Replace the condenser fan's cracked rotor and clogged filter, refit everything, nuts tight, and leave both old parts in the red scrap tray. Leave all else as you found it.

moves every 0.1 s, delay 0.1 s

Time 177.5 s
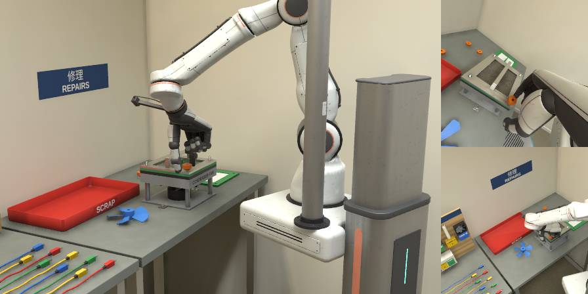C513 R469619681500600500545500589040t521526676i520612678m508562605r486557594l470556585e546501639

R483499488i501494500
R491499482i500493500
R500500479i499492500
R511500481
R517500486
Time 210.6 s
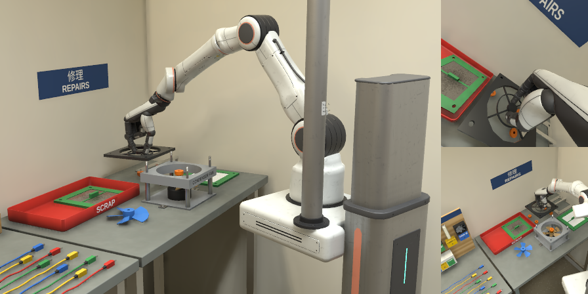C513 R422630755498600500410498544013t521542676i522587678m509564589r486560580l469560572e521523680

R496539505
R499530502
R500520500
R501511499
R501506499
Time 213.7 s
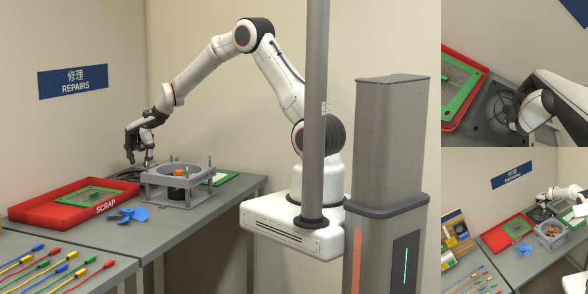C513 R424634752497600502422496563027t521532676i521601678m509561602r486557593l469557583e523518673

R513487486499513499500m500500503
R514488485500512499500l501499501
R516488483500514499500
R517486481500516499500m500501501
R519485480499517498500
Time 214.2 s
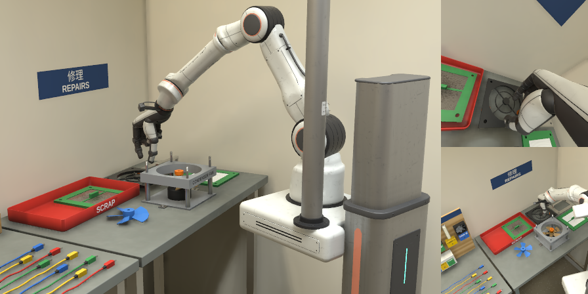C513 R432628744497600502441497580027t521532676i521601678m509561605r486557594l470556585e529510663

R520485479499518498500
R520485478499519499500
R520485478499519499500
R521485477499519498500
R521485477499518498500
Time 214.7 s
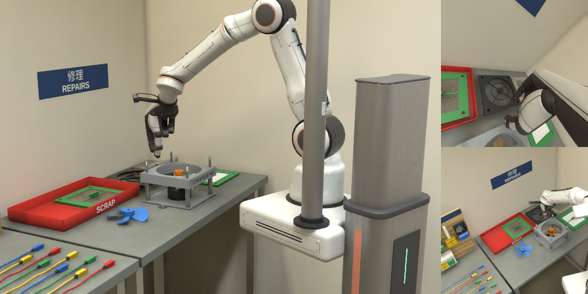C513 R442619733498600502472497596028t521532676i521601678m509562605r486557594l470556585e536505653

R521488477499518499500
R522493476498519499500
R523499476498518498500
R523503476498518498500
R522509476498519499500
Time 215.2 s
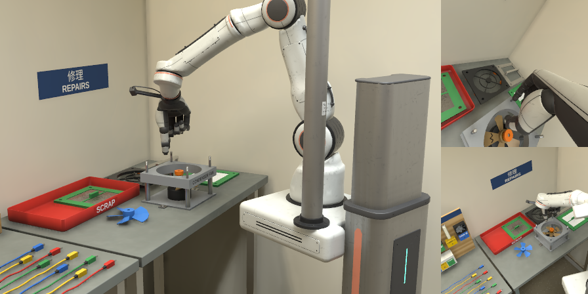C513 R454615721499600502506498600028t521532676i521601678m509562605r486557594l470556585e541502647

R521513477499519499500
R517519482499517499500
R511525488498514499500
R506527494498510499500
R503522498
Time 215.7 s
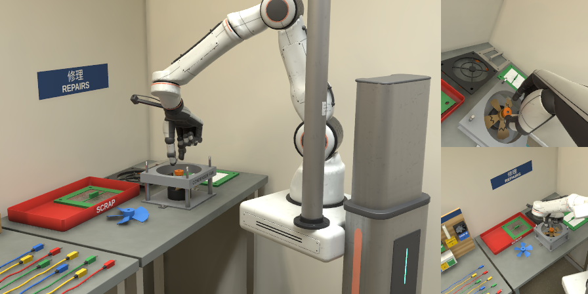C513 R461623712499600501534499594028t521532676i521601678m509562605r486557594l470556585e538503647

R502515500
R502511500
R502508500
hold
hold
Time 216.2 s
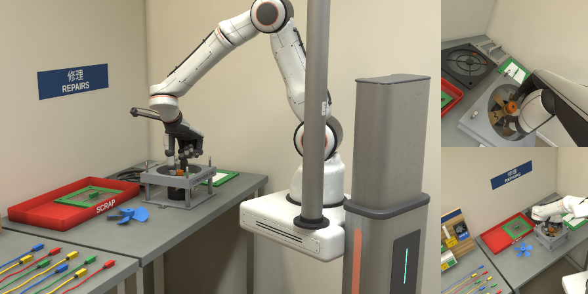C513 R462632711500600500538500593028t521532676i521601678m509562605r486557594l470556585e532506649

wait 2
Rt500503500i500497500
Rt500504500i500495500
Rt500504500
Rt500504500i500495500
Rt500503500i500495500
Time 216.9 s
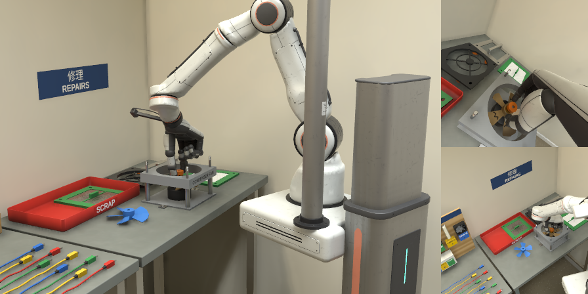C513 R462632711500600500538500593022t521536676i521597678m509562605r486557594l470556585e533505649

Rt500503500i500495500
Rt500503500i500495500
Rt500504500i500495500
Rt500504500i500499500
Rt500504500
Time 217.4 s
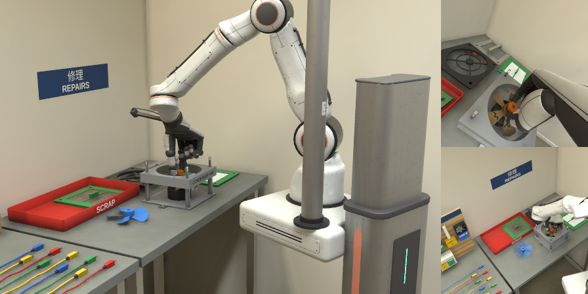C513 R462632711500600500537500593014t522541676i522591679m509562606r486557594l470556585e533505649

Rt500504500
Rt501510497i502486496m500500499r500500499l500500499
Rt502526491i505470489m500499495r500500496l500500497
Rt504539484i507457482l501500496
R501499500500498500500t504539484i507458482m500500495r500500496l501501496
R501498499500489500500t504540483i506458481m500500495r500500496l501501496
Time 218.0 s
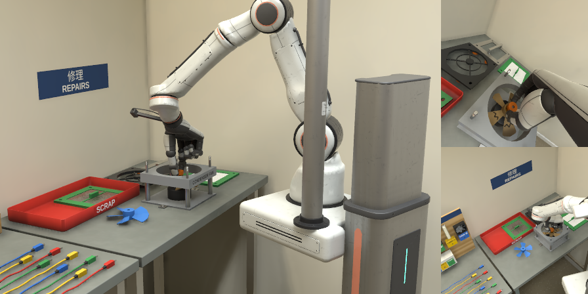C513 R462632711500600500537500593009t522545676i523589678m509561602r486557591l470556582e532506649

R501498499500481500500t504541482i506458480r500500496
R501499500500477500500t505544480i508455478m500500496r500501496l500501497
R501499500500476501500t504548477i508450474m500500496r500501496l500501497
R501498500500476501500m500500496r500501496l500501497
R500498500500477501500t501547478i510451475m500500496r499501496l500501497
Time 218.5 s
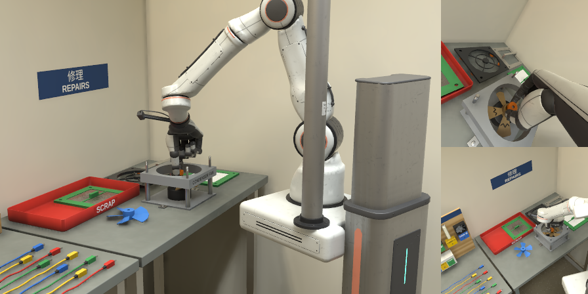C513 R462632711501600500505500600007t526547676i522588678m509562595r486557585l470557576e540503647

R499499500500476501500t497540482i508456479m500500496r499501496l500501497
R499498500500476501500t496541482i509454478m500501496r499501497
R499498500500476501500t496546478i510450474r500502498l500501498
R499499500500476501500t496550475i511447471m500502498l500501499
R500499500500476501500r500502499
